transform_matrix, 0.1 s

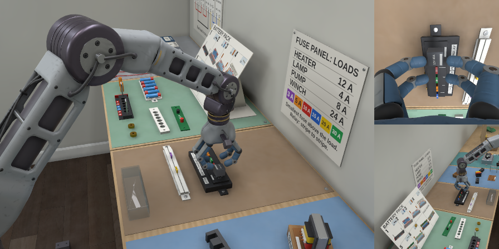R 808 -378 60, 0 -1 -100, -49 87 -1, 32, tips 18 -24 130, 18 24 130, -18 23 130, -18 -23 130. Base. Camera 13 -491 681, 83 21 -52, 24 -97 -1
matrix: -0.872 -0.489 0.004 0.808 -0.489 0.872 -0.008 -0.378 0.000 -0.009 -1.000 0.060; gripper: 0.032; thumb: 0.018 -0.024 0.130; index: 0.018 0.024 0.130; middle: -0.018 0.023 0.130; ring: -0.018 -0.023 0.130
base: 0.000 0.000 0.000

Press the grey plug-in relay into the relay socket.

matrix: -0.872 -0.489 0.005 0.808 -0.489 0.872 -0.003 -0.378 -0.003 -0.005 -1.000 0.062; ring: -0.018 -0.022 0.130
